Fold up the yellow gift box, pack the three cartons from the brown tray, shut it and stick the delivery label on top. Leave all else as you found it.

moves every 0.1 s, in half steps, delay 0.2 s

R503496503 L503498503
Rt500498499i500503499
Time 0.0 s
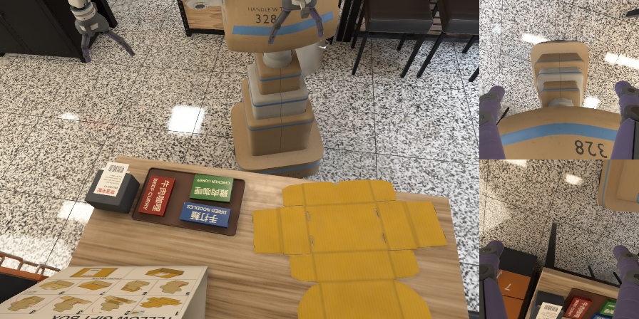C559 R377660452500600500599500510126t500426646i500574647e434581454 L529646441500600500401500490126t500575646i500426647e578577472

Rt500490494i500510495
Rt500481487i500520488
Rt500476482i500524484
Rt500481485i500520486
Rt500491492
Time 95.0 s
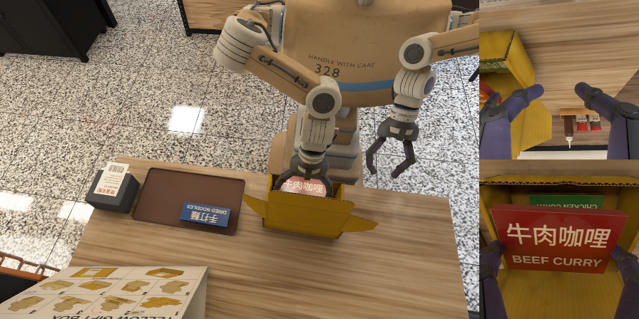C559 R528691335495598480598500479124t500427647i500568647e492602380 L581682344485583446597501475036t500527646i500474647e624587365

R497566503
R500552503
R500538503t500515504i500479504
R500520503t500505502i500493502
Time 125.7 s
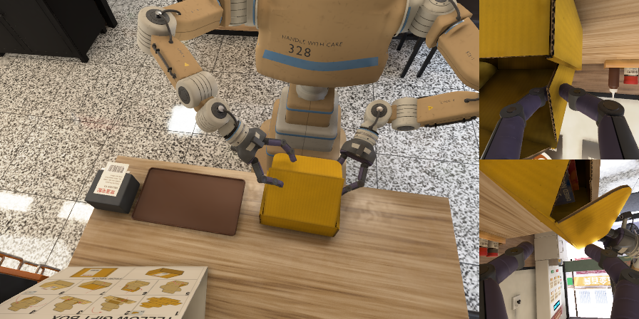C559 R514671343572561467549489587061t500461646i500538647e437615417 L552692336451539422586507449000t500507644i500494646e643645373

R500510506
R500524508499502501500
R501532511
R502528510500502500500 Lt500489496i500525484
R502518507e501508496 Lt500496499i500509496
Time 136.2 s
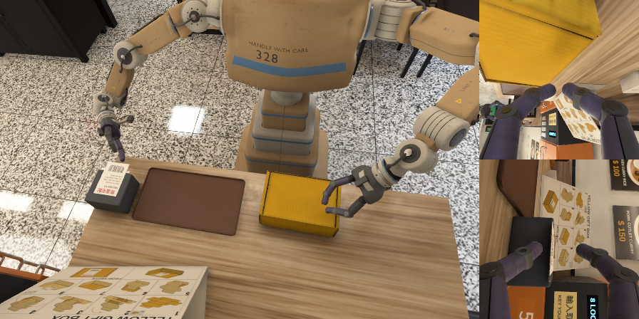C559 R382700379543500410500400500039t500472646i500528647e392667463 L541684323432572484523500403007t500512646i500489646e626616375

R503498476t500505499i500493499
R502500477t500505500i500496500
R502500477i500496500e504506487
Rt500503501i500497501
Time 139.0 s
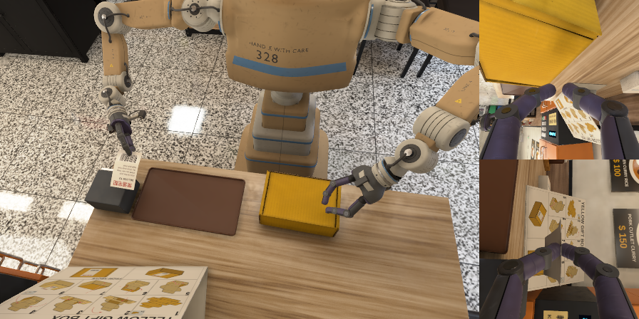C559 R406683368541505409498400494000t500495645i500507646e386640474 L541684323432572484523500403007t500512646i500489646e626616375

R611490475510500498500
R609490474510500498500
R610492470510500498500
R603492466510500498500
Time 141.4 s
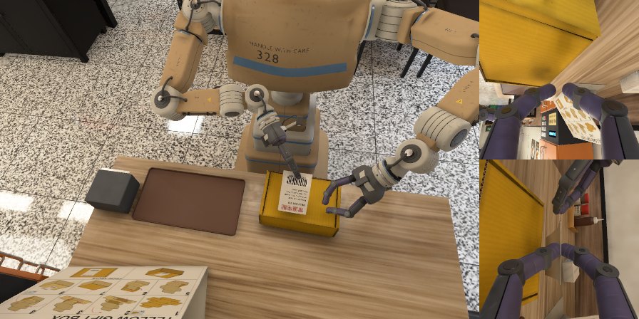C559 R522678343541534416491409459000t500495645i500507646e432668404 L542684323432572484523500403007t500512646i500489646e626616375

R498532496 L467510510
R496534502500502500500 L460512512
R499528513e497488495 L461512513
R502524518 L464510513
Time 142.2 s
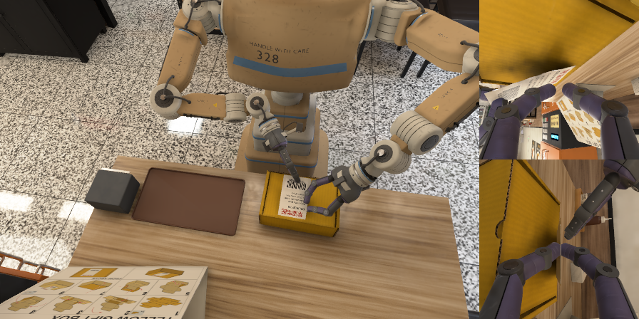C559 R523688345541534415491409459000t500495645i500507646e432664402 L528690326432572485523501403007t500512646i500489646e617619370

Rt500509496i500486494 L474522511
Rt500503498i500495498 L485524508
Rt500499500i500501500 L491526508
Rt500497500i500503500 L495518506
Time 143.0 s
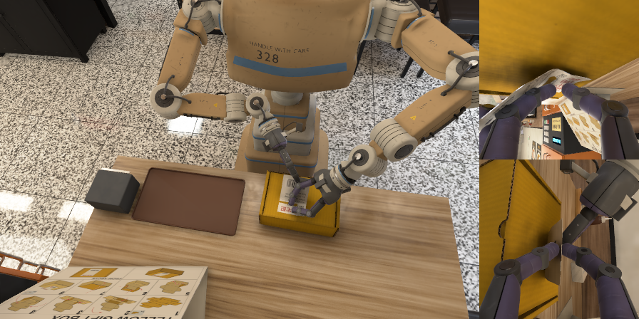C559 R523688345541534415491409459003t500491645i500510646e432664402 L521697328432571484523500403006t500511645i500489646e612624368

Ri500501500
Lt500502502
hold
Rt500501501
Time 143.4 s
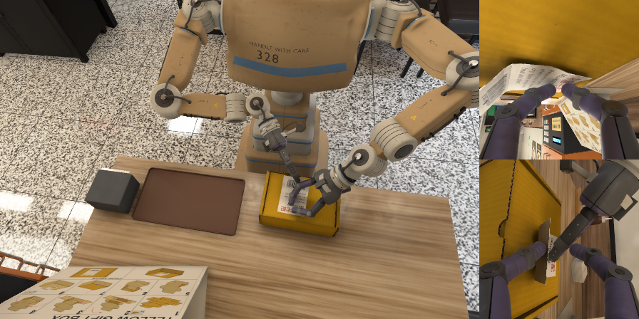C559 R523688345541534415491409459027t500475645i500519646e432664402 L521697328432571484523500403006t500511645i500489646e612624368

Rt500502501
Rt500503501
Rt500503500
R499498501t500503500 Lt500503501
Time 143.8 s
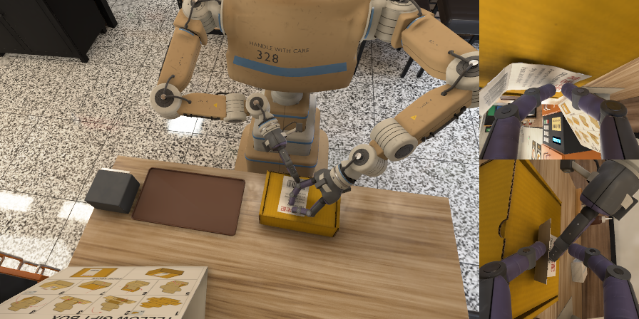C559 R523688345541534415491409459025t500477646i500518646e432664402 L521697328432571483523500403005t500511646i500489646e613624368

R497500503t500503500 Lt500503502
hold
Rt500502500 Lt500504502
hold
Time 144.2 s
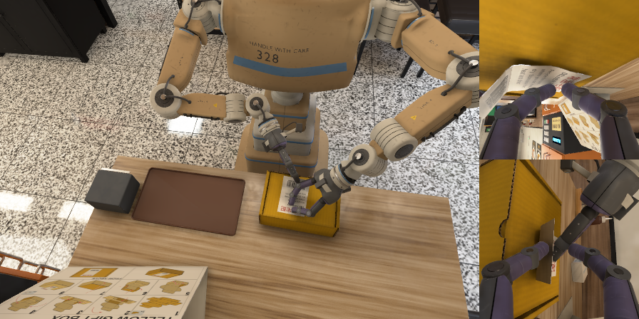C559 R523688345541534415490409459021t500481646i500518646e432664402 L521697328432571484523500403006t500511646i500489646e613624368

hold
R492496517
R488496532
R487496539
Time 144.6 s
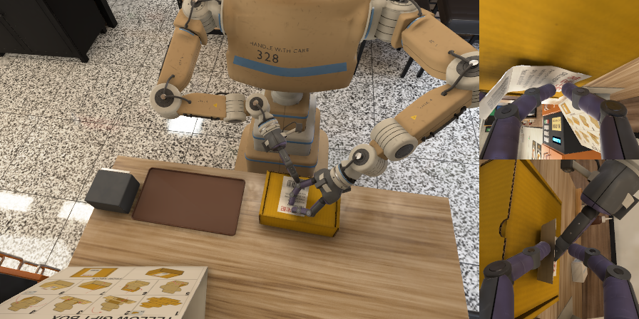C559 R523688345541534415490409459021t500481646i500518646e432664402 L521697328432571484523500403006t500511646i500489646e613624368

R490496542
R491496540t500499500
R485496538t500497500i500503501 L500506503t500508501i500497500
R462490528 L500492503e492486500
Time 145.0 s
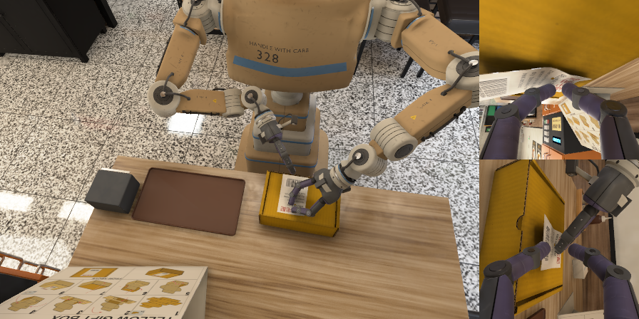C559 R520688354541534416490410458020t500481646i500518646e432657399 L521697328432571484523500403006t500511646i500489646e612624368

R439482518t500495500i500505500e460480512 L502478507t500511501i500495500e496480502
R430476515i500504500e421510540 L504474528
R430474515t500496500i500505500e409506550 L510480552499500499500t500502499i500496500
R432474517t500496500i500505500e412476550 L513488563497502500500t500498499
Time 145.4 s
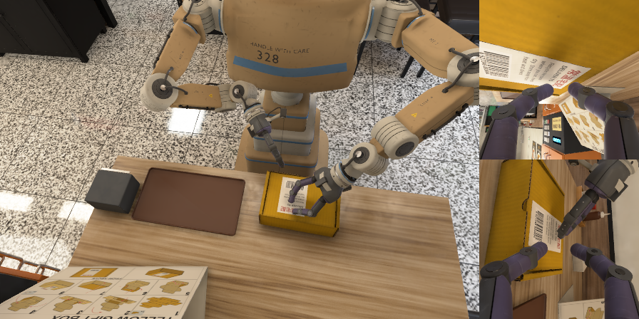C559 R509685358541535416491410458030t500476646i500523647e425651401 L521694330432572484523500403020t500521647i500484646e613621369

R432474517t500495500i500505500e414456554 L515496559
R433476518t500495500i500505500e421446561 L511510536500500500500
R439478518t500496500i500504500e429454568 L504520514t500499500
R465484515500496497500e440506573 L499518504
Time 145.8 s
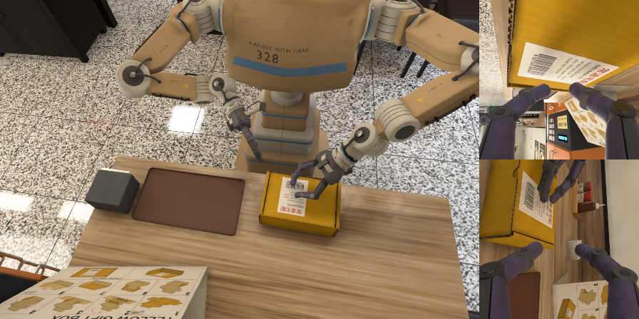C559 R496680360541534415490409459039t500472646i500527647e411647409 L524693341432572483523499403021t500520646i500482646e619619371

R473492506500498500500e454554572 L499510501
R476500500e472546553 L501506501
R484502499e490516523 L501506501
R499500501 L501506501
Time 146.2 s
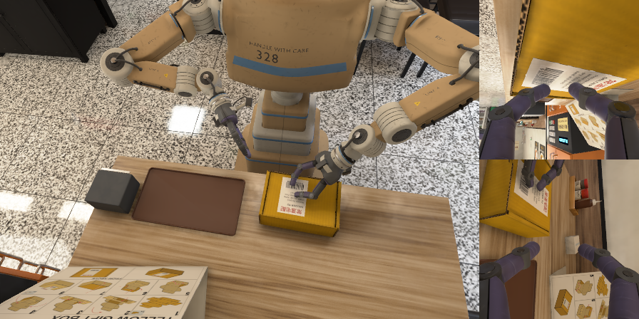C559 R487677361541534415490409459045t500469646i500531647e397650426 L524697341432572484523499403021t500519646i500482646e619621370

L503508503
L503510503
hold
L502508504501500499500
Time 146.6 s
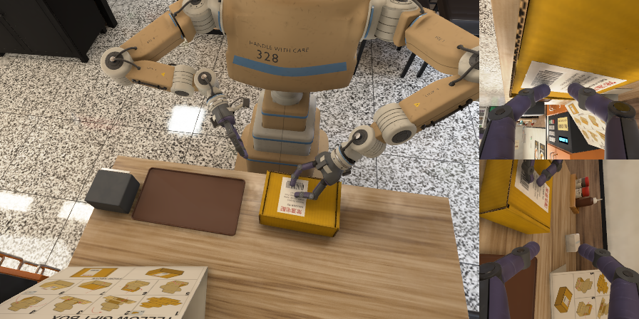C559 R486677361541534416491409459045t500469646i500531647e397650427 L523697341432571483523498403020t500518645i500482646e619622370

Lt500502501
hold
hold
L502510504497500500500t500502502i500499501
L502514504492500500500t500503502
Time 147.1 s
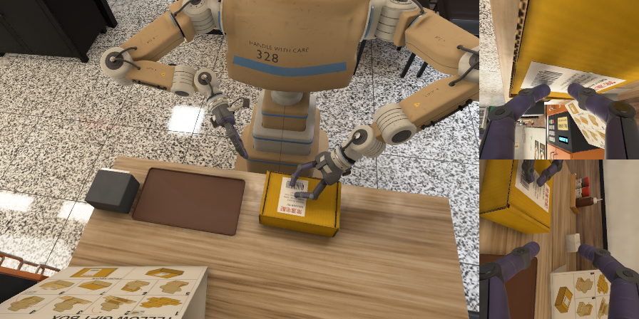C559 R486677361542534416491409459045t500469646i500531647e397650427 L523697341432571482523498403019t500518645i500482646e619622370

L500516506490500499500
L502518504490502499500
Li500497502
hold
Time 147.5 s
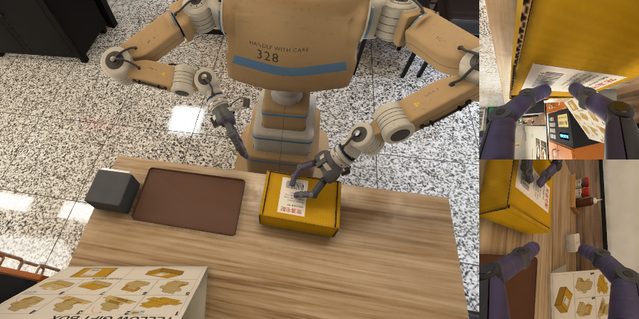C559 R486677362542534416491409459045t500469646i500531647e397650427 L523697342430568478522491403020t500520647i500484645e620623370

L503516500500498497500i500495503
Lt500500499i500494503
hold
Rt500497500i500503500 L503514500t500502499i500490503
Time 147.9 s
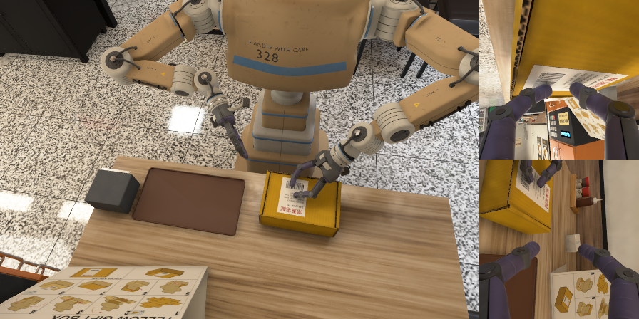C559 R486677361542534416491409459045t500469646i500531647e397650427 L523697342430568477523491403020t500521647i500484645e620624370

L503492500508500494500i500489504
Rt500496500i500504500 L506466500518500492500t500504500i500485504
Rt500496500i500505500 L522450496517500493500i500486503
Rt500496500 L546450490511500497500t500504500i500497499
Rt500495500i500505500 L566460486t500504500i500501498
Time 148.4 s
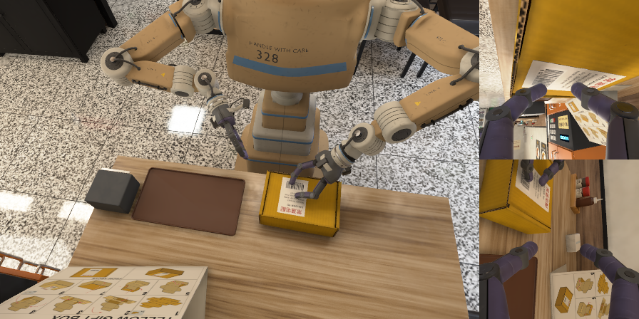C559 R486678361542534416491409459052t500465646i500534647e397650427 L524693341432572483522498403034t500524646i500473648e621619371

Ri500504500 L575464482t500505500i500501498
Rt500495500i500506500 L578468481t500504500i500499499e551484533
L577468480t500504500i500496500
Rt500494500i500506500 L577466480t500504500i500496500
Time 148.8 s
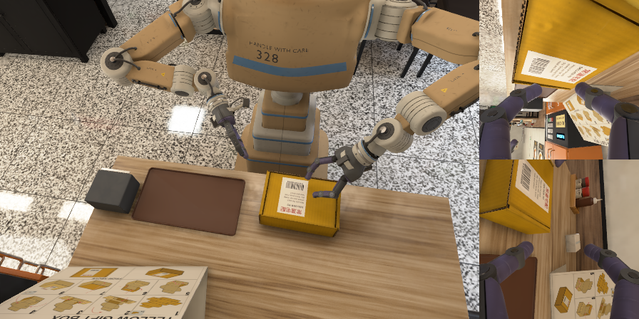C559 R486677361542534416491409459062t500460646i500539647e397650427 L538685338433573485523501403040t500529646i500472647e632615378

L580466480t500504500i500496500
Ri500504500 L577468483t500503500i500497500
L574470483t500502500e530506524
L548480489
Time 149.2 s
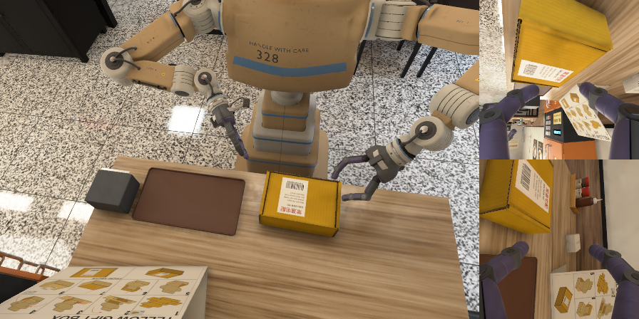C559 R486677361542534416491409459073t500455646i500544647e397650427 L553680334433572485523501403048t500533646i500468647e640614384

L520490496i500499500
hold
hold
hold
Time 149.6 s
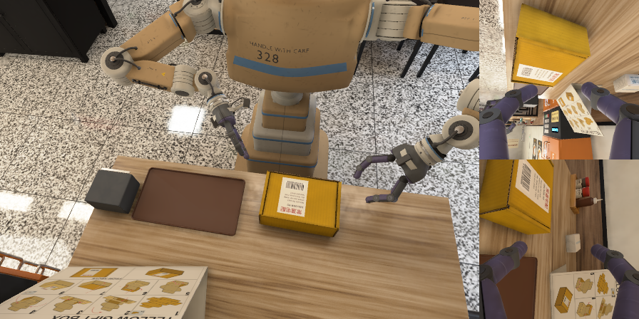C559 R487677361541534416491409459076t500454646i500546647e397650427 L564676331433572485522501403051t500535646i500466647e644615388

hold
L496498502
hold
hold
hold
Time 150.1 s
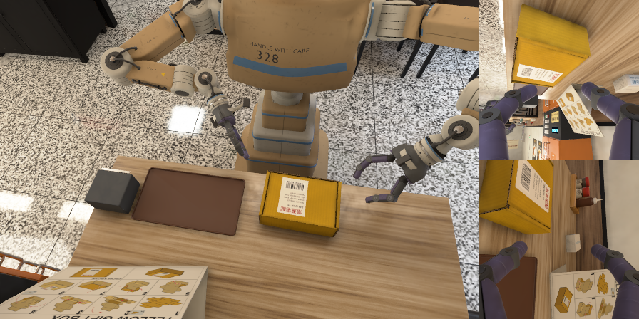C559 R486677361541534416491409459076t500454646i500546647e397650427 L563676331433573486522501403052t500535646i500466647e644615387

hold
hold
hold
hold
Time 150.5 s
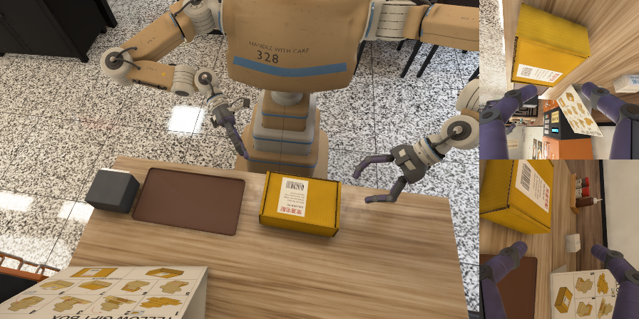C559 R486677361542534416491409459076t500454646i500546647e397650427 L563676331433573486522501403052t500535646i500466647e644615387

hold
hold
hold
hold
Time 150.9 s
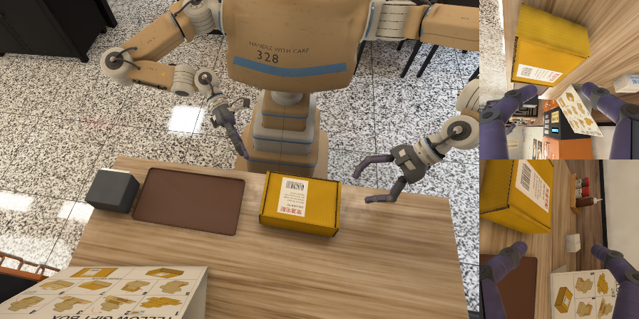C559 R486677361541534416491409459076t500454646i500546647e397650427 L563676331433573486522501403052t500535646i500466647e644615387

done
